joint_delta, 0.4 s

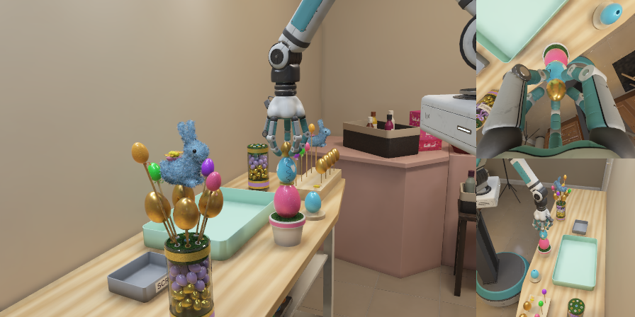R joints 35 30 112 0 38 168, 462 -281 274, 0 0 -100, -92 40 0, 43, tips 0 -29 146, 28 -10 146, 17 24 146, -18 24 146, -28 -9 146. Torso joints 827. Base. Camera 462 848 507, 12 -97 -22, -99 -11 -4

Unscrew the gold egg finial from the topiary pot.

R501493501500506493495t500505500i496502500m498496500r502497500l504501500
